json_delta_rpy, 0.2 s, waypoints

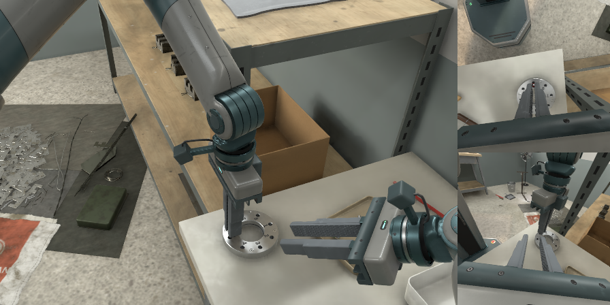R 550 114 979, -53 68 -50, 79 62 0, 30. L 497 240 895, 0 0 -100, 2 100 0, 7. Camera 280 -255 1518, 30 71 -63, 92 -39 0

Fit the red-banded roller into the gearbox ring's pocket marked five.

{"right": {"position": {"x": -0.6, "y": 0.7, "z": -0.4}, "rotation": {"roll": 0.0, "pitch": 0.0, "yaw": -0.1}}, "left": {"position": {"x": -0.8, "y": -1.8, "z": -8.0}, "rotation": {"roll": -0.1, "pitch": -0.3, "yaw": -10.2}, "grip": 0.00}}
